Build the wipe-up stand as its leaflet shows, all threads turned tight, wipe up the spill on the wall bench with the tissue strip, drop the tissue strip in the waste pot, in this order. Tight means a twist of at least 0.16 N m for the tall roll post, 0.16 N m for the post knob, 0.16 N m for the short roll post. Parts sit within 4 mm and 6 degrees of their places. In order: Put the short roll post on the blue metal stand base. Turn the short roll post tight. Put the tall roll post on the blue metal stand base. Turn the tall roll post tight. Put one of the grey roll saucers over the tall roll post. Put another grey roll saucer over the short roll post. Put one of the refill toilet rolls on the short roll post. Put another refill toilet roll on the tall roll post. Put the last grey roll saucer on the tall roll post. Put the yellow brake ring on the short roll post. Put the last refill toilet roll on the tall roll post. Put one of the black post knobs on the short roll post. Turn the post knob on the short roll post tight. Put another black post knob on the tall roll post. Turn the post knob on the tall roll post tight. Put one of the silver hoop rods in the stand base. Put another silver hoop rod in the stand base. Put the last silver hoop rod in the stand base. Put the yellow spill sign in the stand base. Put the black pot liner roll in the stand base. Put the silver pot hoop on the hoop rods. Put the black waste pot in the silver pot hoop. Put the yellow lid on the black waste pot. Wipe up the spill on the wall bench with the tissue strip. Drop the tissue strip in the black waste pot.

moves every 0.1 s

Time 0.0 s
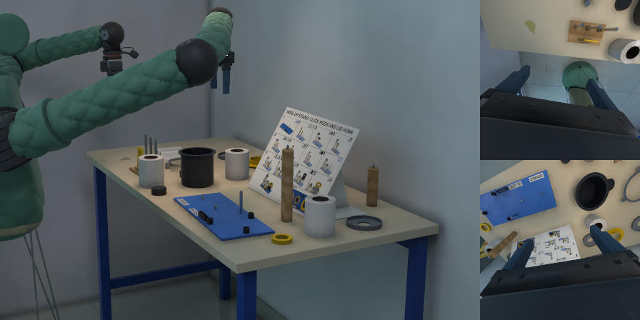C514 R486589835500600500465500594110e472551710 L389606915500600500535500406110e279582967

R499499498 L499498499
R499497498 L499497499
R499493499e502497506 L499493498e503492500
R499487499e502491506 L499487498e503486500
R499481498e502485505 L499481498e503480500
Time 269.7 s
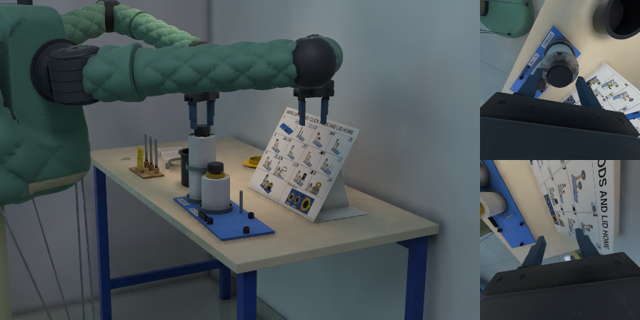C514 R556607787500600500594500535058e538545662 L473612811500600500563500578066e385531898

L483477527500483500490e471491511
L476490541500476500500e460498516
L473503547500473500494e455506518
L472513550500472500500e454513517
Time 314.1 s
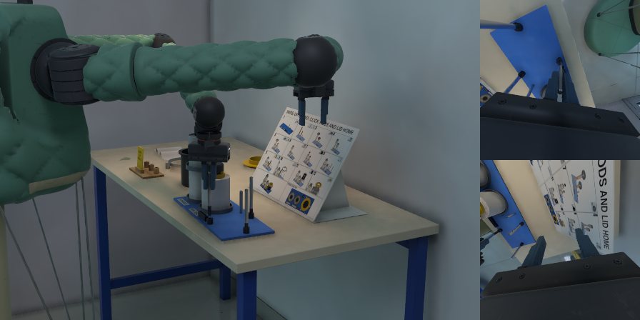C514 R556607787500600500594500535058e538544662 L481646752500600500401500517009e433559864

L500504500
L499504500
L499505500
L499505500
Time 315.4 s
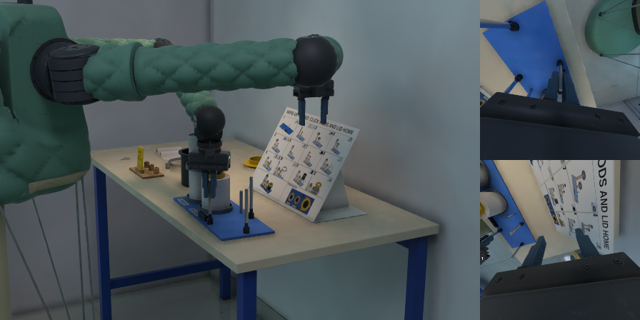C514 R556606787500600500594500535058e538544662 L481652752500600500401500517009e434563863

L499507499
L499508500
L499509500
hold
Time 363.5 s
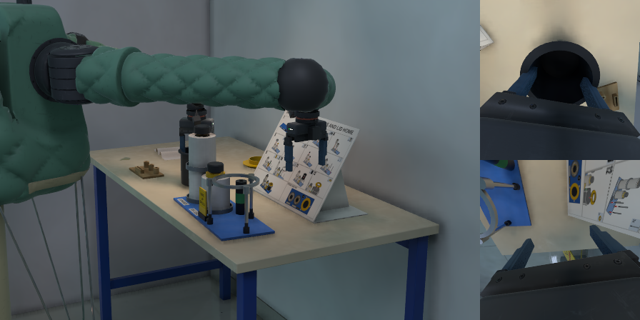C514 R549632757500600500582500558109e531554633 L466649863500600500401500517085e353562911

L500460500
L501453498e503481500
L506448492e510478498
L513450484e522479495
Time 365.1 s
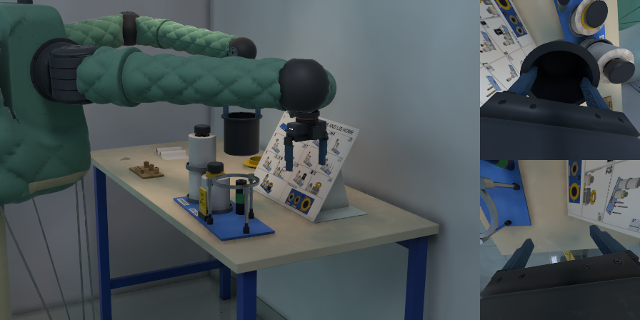C514 R549632757500600500582500558109e531554633 L505610810500600500401500517085e404543890

L507489447e536498473
L503489446e534499473
L498489446e531499474
L494489445e530497473
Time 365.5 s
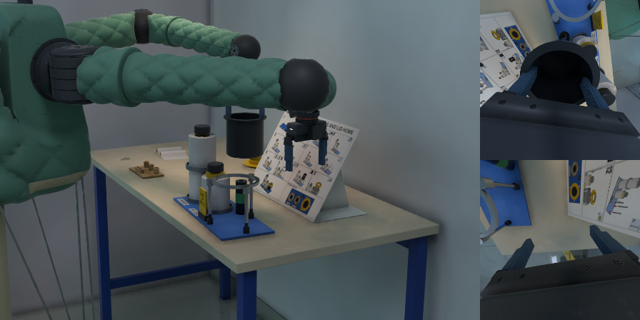C514 R549632757500600500582500558109e531554633 L506607787500600500401500517085e417540879

L490489446e528497473
L489489446e527498473
L487492445e528499470
L488495447e527500470
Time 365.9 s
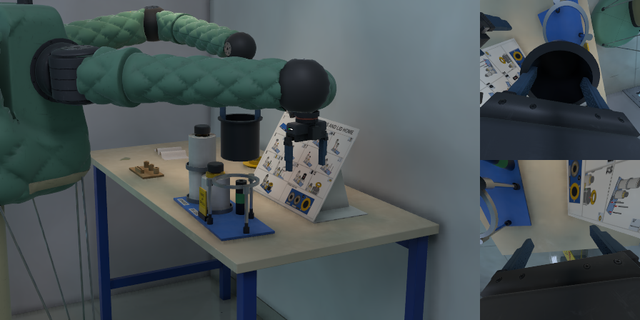C514 R549632757500600500582500558109e531554633 L502604765500600501401500517085e428537868

L490503454e524505473
L491511460e522510475
L493518475e516514482
L495519485
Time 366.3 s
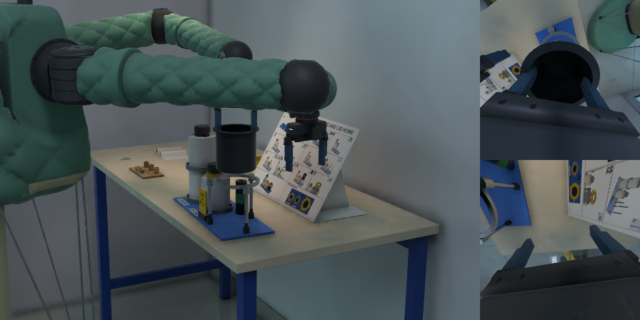C514 R549632757500600500582500558109e531554634 L499609751500600501401500517085e436539859

L497514494
L497509497
L498503499
hold
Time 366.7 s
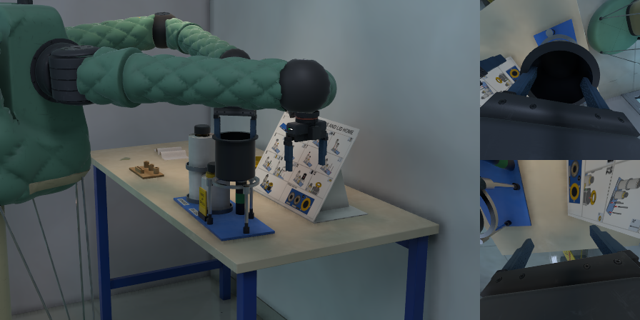C514 R549632757500600500582500558109e531554634 L499613749500600500401500517085e437542858

hold
hold
hold
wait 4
L499501500
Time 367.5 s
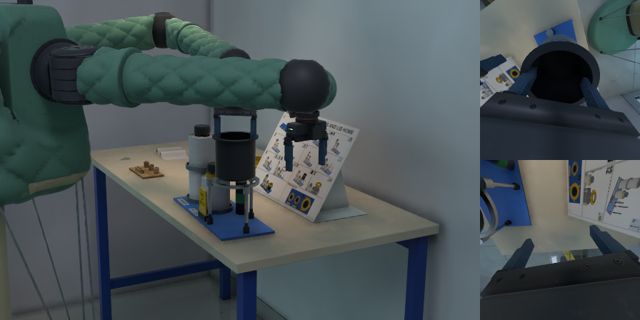C514 R549632757500600500582500558109e531554634 L499613749500600500401500517085e437542858

L499505501
L499513501
L499519501
L499527500
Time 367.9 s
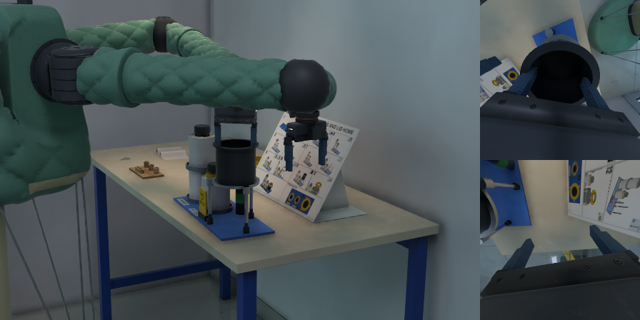C514 R549632757500600500582500558109e531554634 L499620750500600500401500517085e437545858

L499532500e504522497
L498534500e504520496
L498533500
L498532500
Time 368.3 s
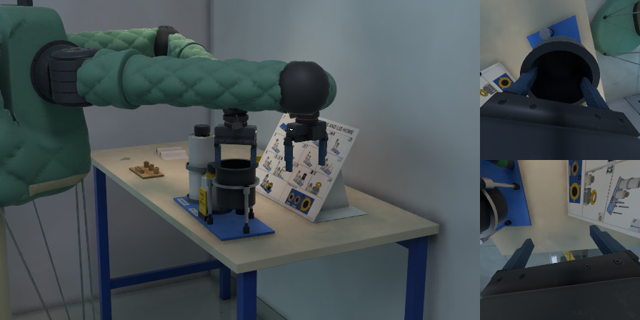C514 R549632757500600500582500558109e531555633 L499635750500600500401500517085e438553857

L499528500
L499521500
L499513500
L498505500
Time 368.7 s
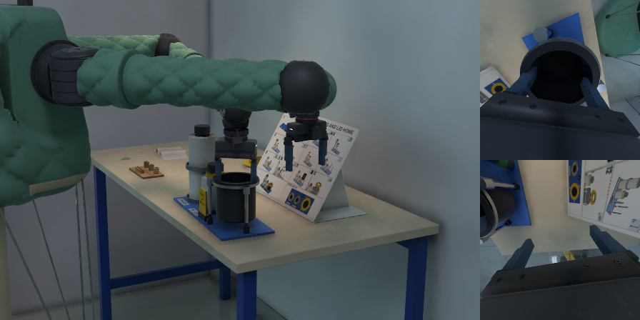C514 R549632757500600500582500558109e531555634 L500643750500600500401500517085e439559856

hold
hold
hold
L499498500500500500490
L499498500500500500490
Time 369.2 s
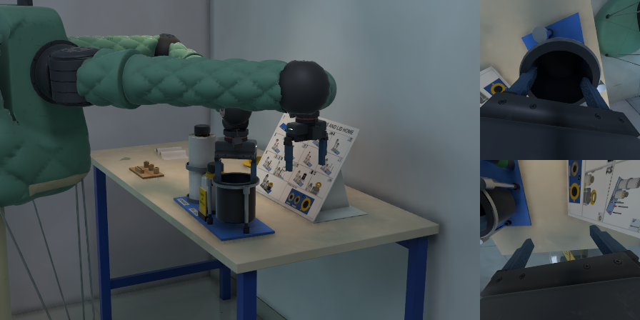C514 R549632757500600500582500558109e531555634 L499643750500600500401500517076e439559856

L498498500500500500490
L498499500500500500489
hold
hold
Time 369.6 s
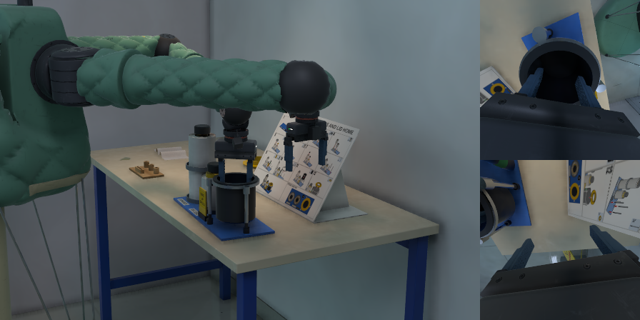C514 R549632757500600500582500558109e531555634 L499643750500600500401500517064e439559856

hold
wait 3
L499487500
L499474501500500499503e500488501
L499462508
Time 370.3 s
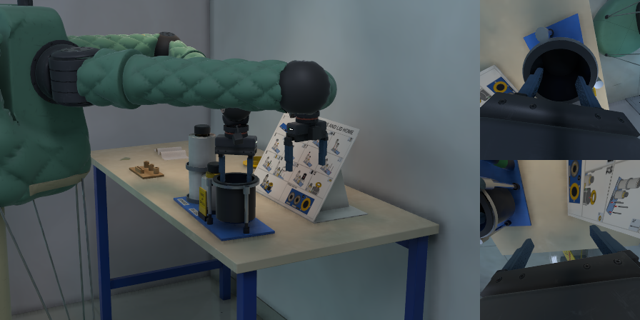C514 R549632757500600500582500558109e531554634 L500639750500600500401500517064e439556857

L500458517500500500508
L503464533
L505473545500500500504e479487525
L506485554e475493529
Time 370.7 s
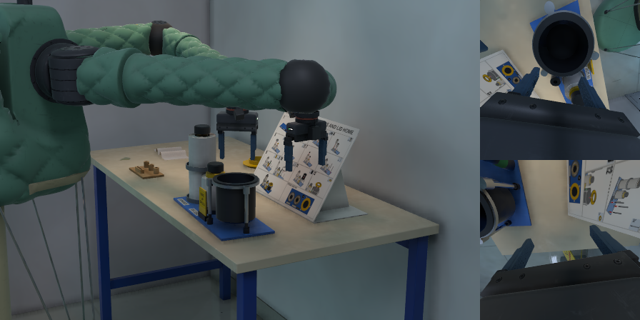C514 R549632757500600500582500558109e531554634 L501625762500600500401500517076e431548866

L505491555500500500504e476499526
L505496556e476503525
L506498556500500500505e476505524
L507498557e476505523
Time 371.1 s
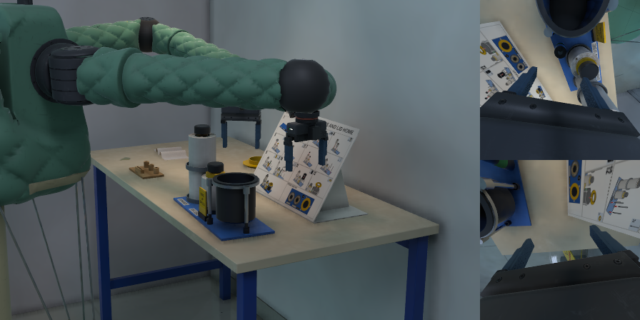C514 R549632757500600500582500558109e531554633 L504623785500600500402500517085e420547877

L506499557500500500504e476504521
L505499556
L506498556500500500505
L507497557
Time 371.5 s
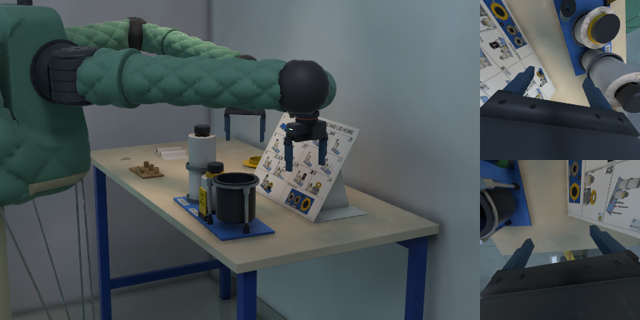C514 R549632757500600500582500558109e531554633 L507623809500600500402500517094e408548887

L506499556500500500504e484505512
L505499556e486503510
L506499556501500500504e485504510
L506499556e488508508
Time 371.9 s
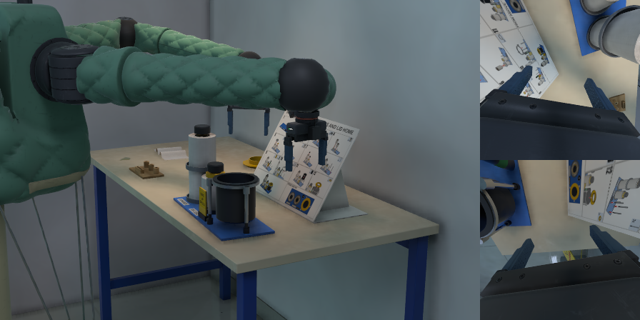C514 R549632757500600500582500558109e531554633 L510623832500600500402500518102e400548893

L506498557e489507507
L506499555e492507505
L506499556e493506504
L506498555e497506502
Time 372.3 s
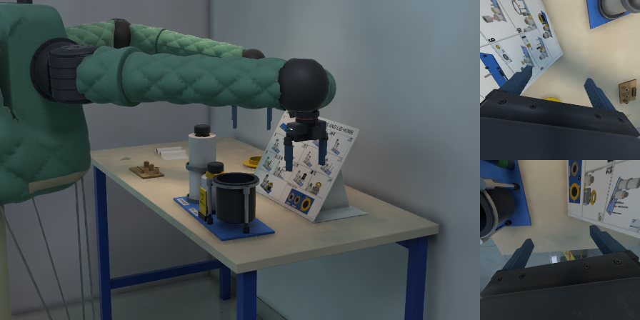C514 R549632757500600500582500558109e531554633 L513623855500600500402500518102e394549896

L505498557500499499503e497506502
L505498555e501506500
L506498557
L506498556
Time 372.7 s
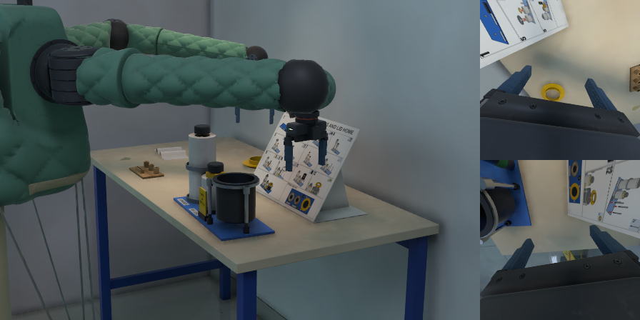C514 R549632757500600500582500558109e531555633 L516623879500600499401500517105e390550898

L506499556
L506499556e513508494
Re504500507 L506499556e517507491
L506501557e520510490
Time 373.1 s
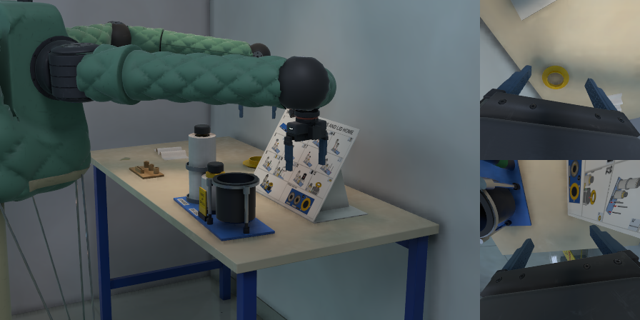C514 R549631757500600500582500558109e531553633 L519623902500600499401500517105e392551898

Re503508507 L505509554e523516487
L506517549
L504532542
L503543528
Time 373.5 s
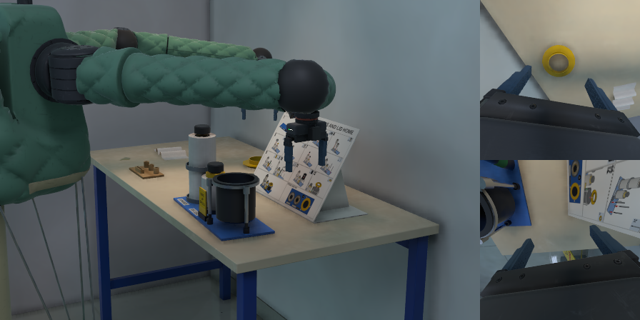C514 R549632757500600500582500558109e531555633 L521631923500600499401500517105e397558894

L500550517
L500550507e523531482
L499545503
L499536500
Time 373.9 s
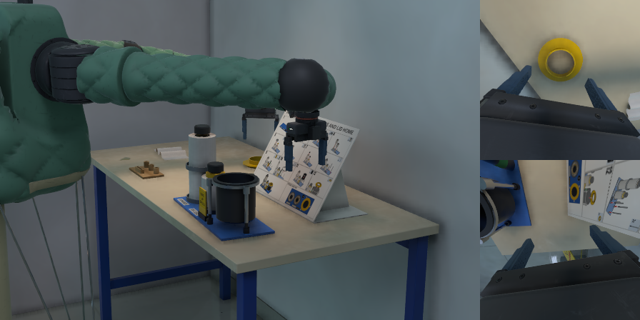C514 R549632757500600500582500558109e531554633 L522651928500600499401500517105e402568891

L498528499
L499518499
L499510500
L498504500
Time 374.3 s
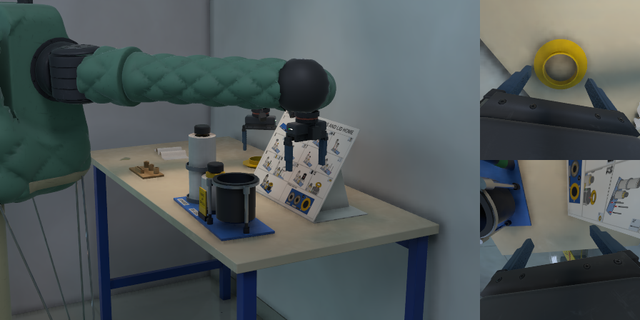C514 R549632757500600500582500558109e531554633 L522660928500600500401500517105e403574889

L498500500
L498498500
hold
hold
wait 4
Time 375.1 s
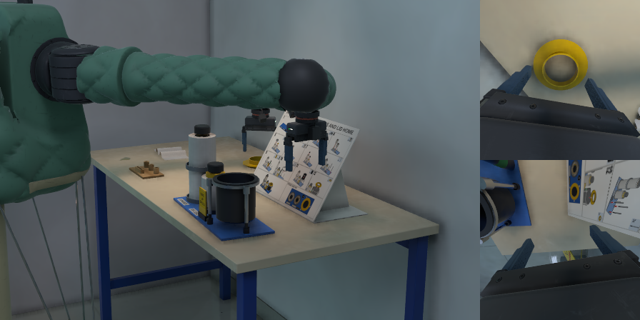C514 R549632757500600500582500558109e531554633 L522661928500600500401500517105e403574889

L498511501
L497523503
L497526502
L497517501
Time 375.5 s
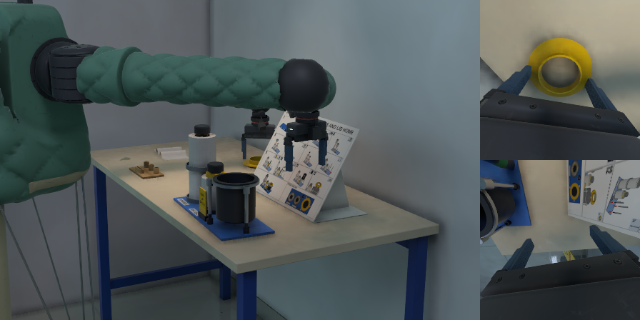C514 R549632757500600500582500558109e531554633 L521669929500600499401500517105e405579887

L498507499501501500500
hold
hold
L498498499500500500460
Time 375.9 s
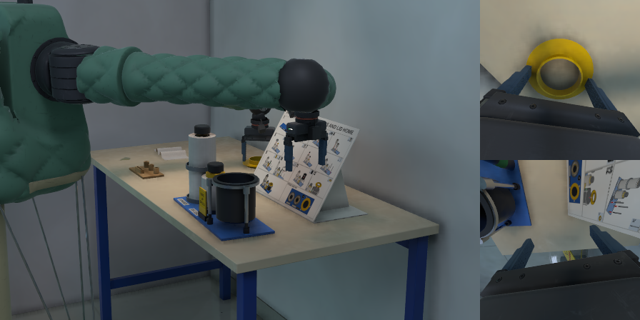C514 R549632757500600500582500558109e531554633 L521671929500600500402500517105e405580887

L499499499500500500460
L499499500500500500460
L498498500500500500460
L498498500500500500490
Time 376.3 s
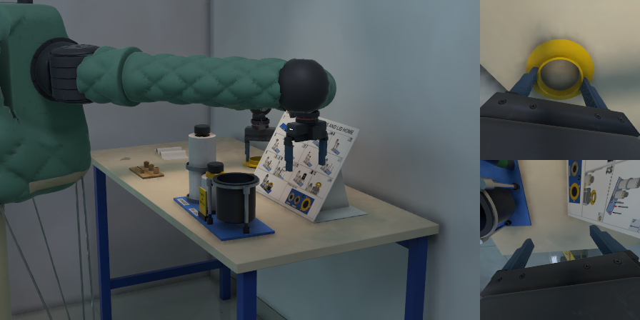C514 R549632757500600500582500558109e531554633 L521671929500600500402500518081e405580887

L498498500500500500490
L498498499500500500490
hold
hold
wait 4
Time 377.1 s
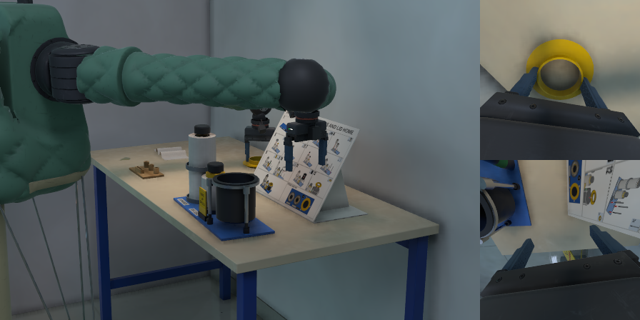C514 R549632757500600500582500558109e531554633 L521671928500600500402499517081e405580887

L498486500e512498492
L498473500e509490496
L499457500e506484498
L498450499e506481499
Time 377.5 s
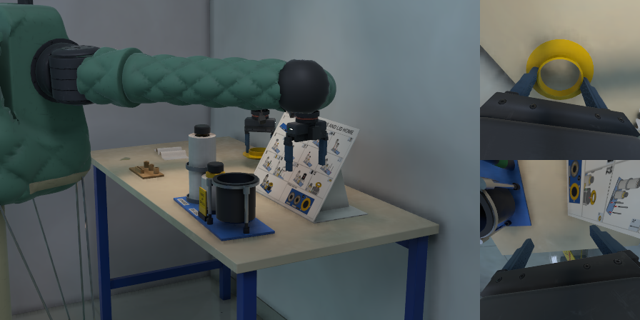C514 R549632757500600500582500558109e531555633 L521659928500600501402500518081e403574889

L498442500e505476499
L498442499
L499440496
L497443490e503477499
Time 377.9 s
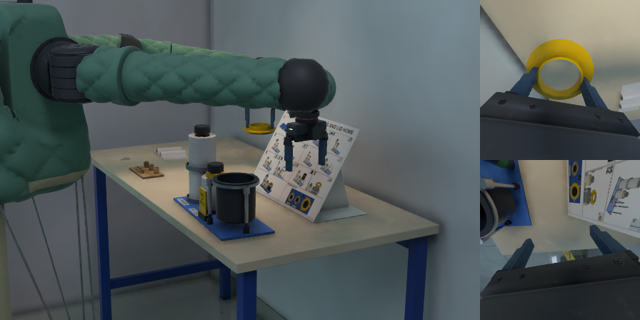C514 R549632757500600500582500558109e531554633 L521635927500600501402500517081e400562893

L495451475
L494459461
L492473451
L491483446e498493501
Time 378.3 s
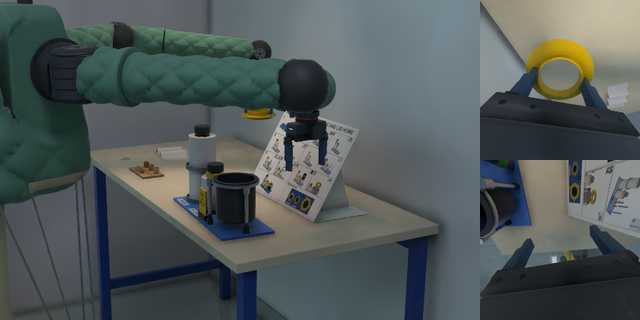C514 R549632757500600500582500558109e531554633 L519621911500600501402500518081e393552897

L491493443e498498500
L492497442499500500500e501501499
L491499440e504502498
L490500440e508501496
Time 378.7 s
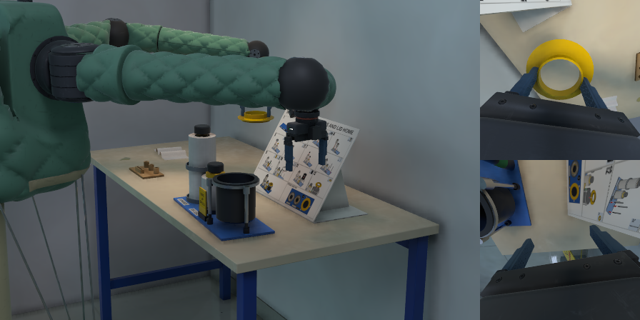C514 R549632757500600500582500558109e531553633 L516620887500600501402500517081e390549898

L491499442e508500495
L491498441
L491498441
L491498442
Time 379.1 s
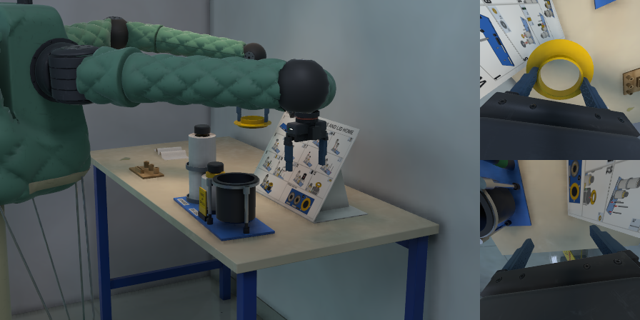C514 R549632757500600500582500558109e531554633 L513620863500600501402500517081e391547898

L491498441e518500490
L491499442
L491498442
L491498441
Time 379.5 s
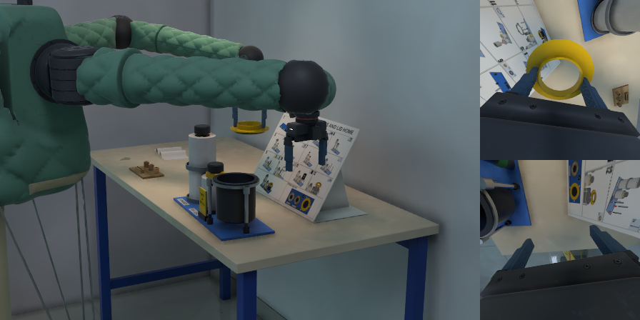C514 R549632757500600500582500558109e531555633 L510619838500600500402500517081e396546895

L491498442e523501486
L491498443e525499484
L491498441
L491499441
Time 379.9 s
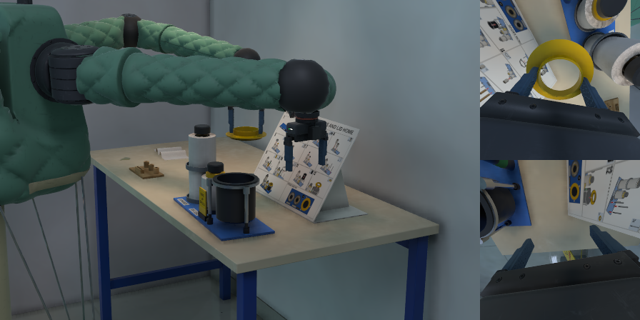C514 R549632757500600500582500558109e531554633 L507619814500600500402500517081e405545889

L491499442
L491498442e530502477
L491497443e530499475
L491497442
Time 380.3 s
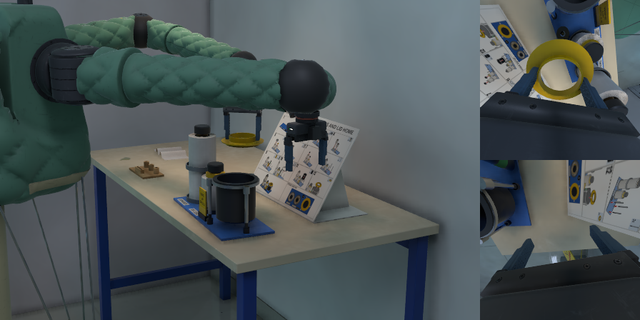C514 R549632757500600500582500558109e531554633 L504619790500600501402500517081e416544881

L491499443
L491498441
L491500443e530504470
L491502444e530506468
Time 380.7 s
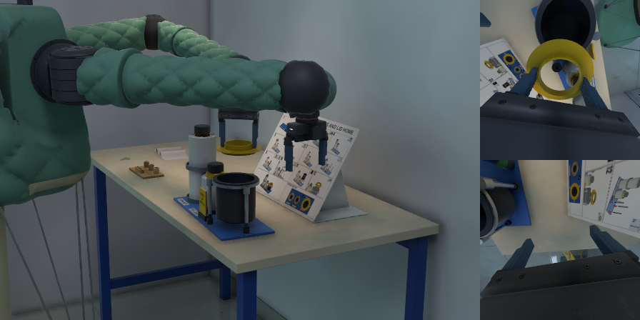C514 R549632757500600500582500558109e531555633 L501620766500600500402500517081e428544869

L491509449e529509467
L493517457
L495521474
L496522487
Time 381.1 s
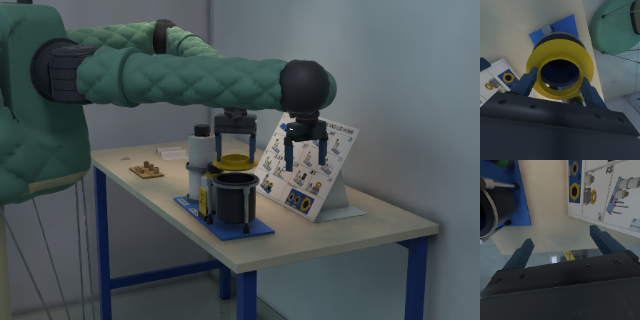C514 R549632757500600500582500558109e531554634 L499627751500600500402500517081e437548859

L497516495
L498510497
hold
L499500499
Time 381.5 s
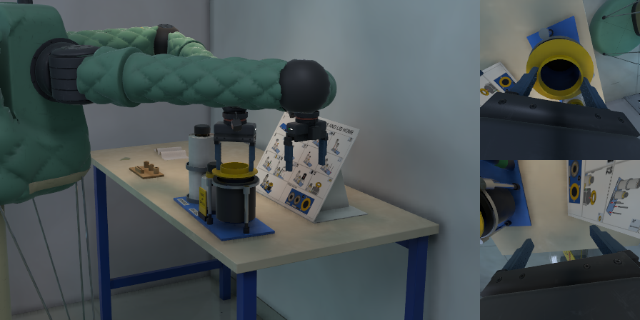C514 R549632757500600500582500558109e531554634 L499631750500600500402500517081e438551857

hold
hold
hold
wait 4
L499501500
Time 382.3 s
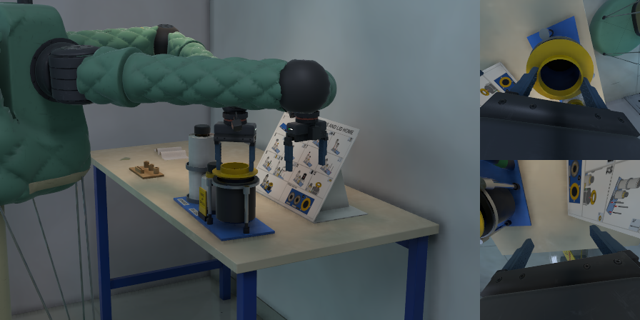C514 R549632757500600500582500558109e531554634 L499631749500600500402500517081e438551857

L500503500
L500505500
L500506500
L499507500
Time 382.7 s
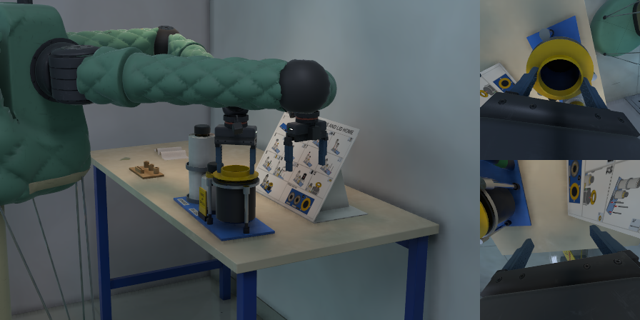C514 R549632757500600500582500558109e531554634 L499634749500600500402500518081e438553857

L498507500
hold
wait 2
L499502500
L499504500
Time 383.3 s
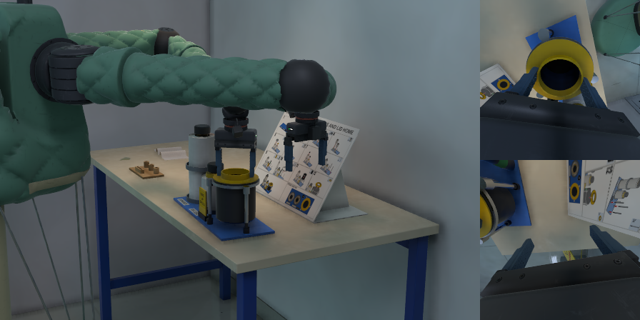C514 R549632757500600500582500558109e531554634 L499636749500600500402500517081e439554857

L499506500
L499507501
L499508500
L498509500e502506498
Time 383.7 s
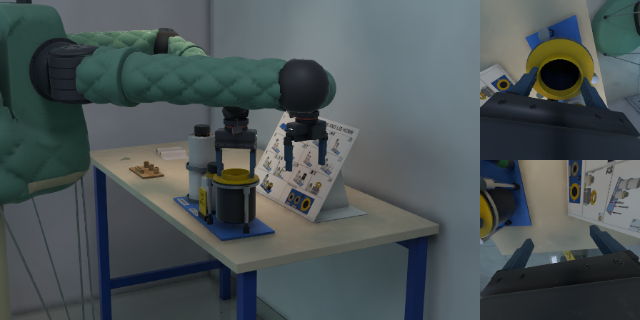C514 R549632757500600500582500558109e531554634 L499636749500600500402500517081e439555857

hold
L498507500500500500500
L498504500
L498500500
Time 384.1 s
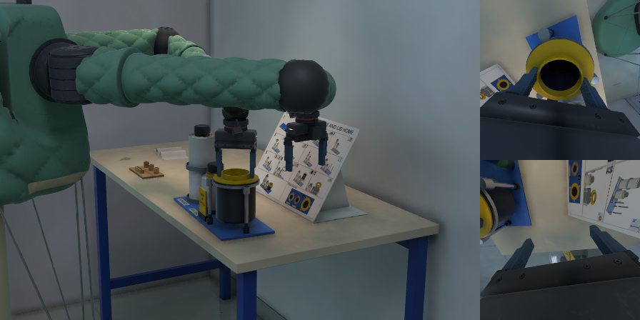C514 R549632757500600500582500558109e531554634 L499636749500600500401500517080e439554857

L498497500
L498495500
L498494500
hold
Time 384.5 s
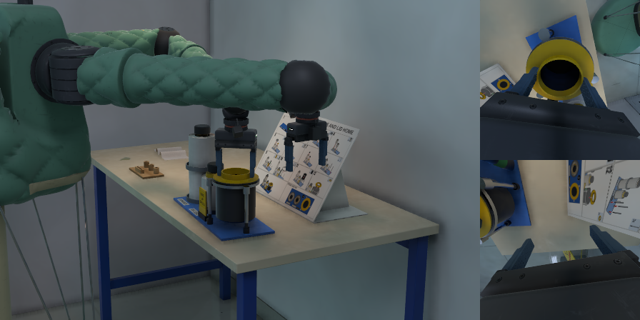C514 R549632757500600500582500558109e531554634 L499635749500600500402500517080e439553857

hold
hold
hold
L499500500
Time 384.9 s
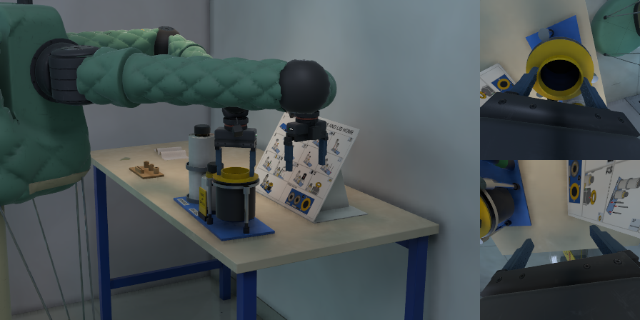C514 R549632757500600500582500558109e531554634 L499635749500600500401500517080e439553857

L499502500
hold
hold
hold
L498498500500500500518
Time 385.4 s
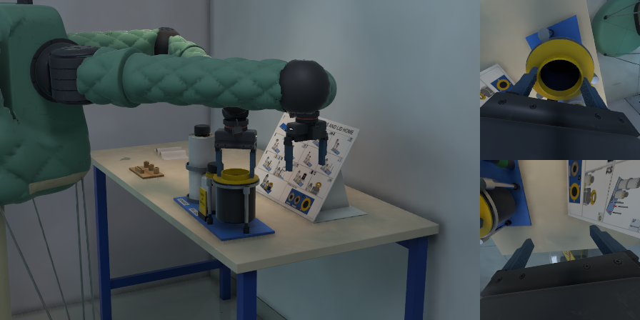C514 R549632757500600500582500558109e531554634 L499636749500600500401500517080e439554857

hold
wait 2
L499499500
hold
hold
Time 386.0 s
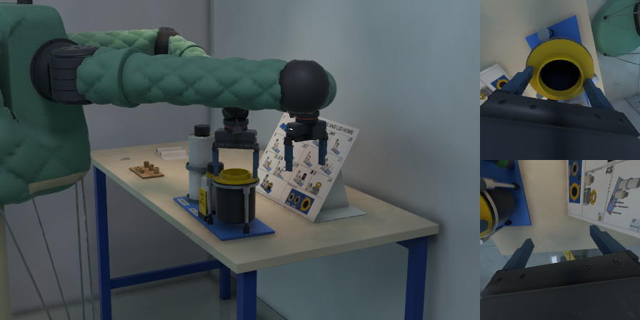C514 R549632757500600500582500558109e531554634 L499636749500600500401500517098e439554857

hold
L498487500
L498473500
L499459501500496499500e499481500
